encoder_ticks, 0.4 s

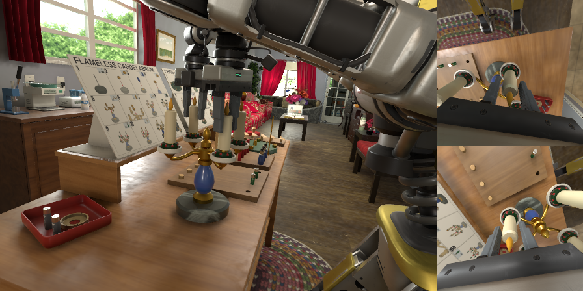R joints 123 14 -124 76 -52 78 147, 506 -81 250, 1 0 -100, -99 17 -1, 38. L joints 107 25 -89 108 -72 93 -116, 365 47 251, 0 0 -100, 33 94 -1, 38. Torso joints 382. Base. Camera 186 566 340, 34 -91 -24, -93 -36 7
3452,2210,640,2912,1452,2931,3725,38,3269,2336,1036,3280,1226,3104,730,38,382,0,0,2048

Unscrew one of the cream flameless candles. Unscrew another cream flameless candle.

3452,2213,640,2912,1454,2932,3732,0,3268,2336,1037,3281,1225,3104,718,0,382,0,0,2048
